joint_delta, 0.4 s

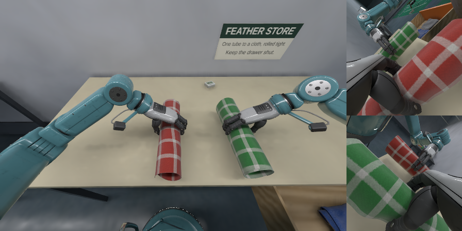R joints 66 71 -54 113 117 -69 -58, 424 -239 903, 0 15 -99, 0 99 15, 70, tips 15 0 124, 21 85 125, 4 85 126. L joints 66 30 -53 115 82 -74 -20, 424 12 903, 0 -14 -99, 1 99 -14, 69, tips 15 -5 124, 21 -89 125, 4 -90 125. Torso joints 218. Base. Head 0 49. Camera 185 0 1268, 66 0 -75, 0 -100 0

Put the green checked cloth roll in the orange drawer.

R501499500500499500501485t500517501i500490499m500494499 L500501500500501500500485t501484500i500509500m500506499 B486491501
